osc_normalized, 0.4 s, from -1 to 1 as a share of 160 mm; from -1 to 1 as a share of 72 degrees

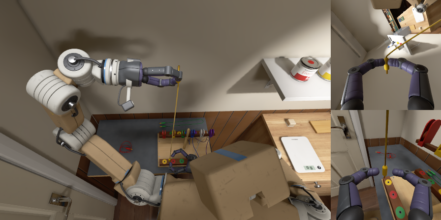R 212 200 155, 13 95 -29, 99 -14 0, 27, tips 0 -22 130, 0 21 131. L 224 188 718, 18 -97 -17, 46 24 -86, 4, tips 0 12 129, 0 -9 130. Base. Camera -75 182 1012, 57 9 -82, 15 -99 0

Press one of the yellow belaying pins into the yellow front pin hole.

[-0.001, 0.040, 0.002, 0.000, 0.000, 0.000, 0.56, 0.000, 0.000, 0.000, 0.000, 0.000, 0.000, 0.000, -0.003, 0.001, 0.000, 0.000, 0.000, 1.00, 0.000, 0.000, 0.000, 0.000, 0.000, 0.000, 0.000, 0.000, 0.000]
